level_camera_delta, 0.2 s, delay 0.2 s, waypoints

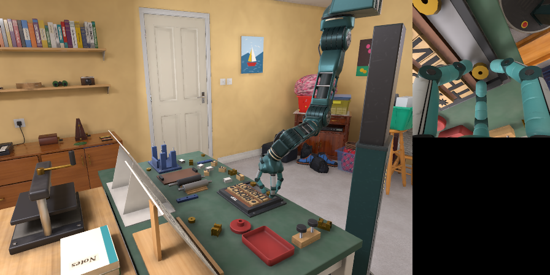R 247 489 939, 1 100 0, 85 0 -53, 32, tips 0 -24 153, 21 12 152, -22 13 153. Base. Camera 526, -1 26 97, 100 3 0

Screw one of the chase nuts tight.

R500500499499404500490t500505500i496497500m505497500 B500500500
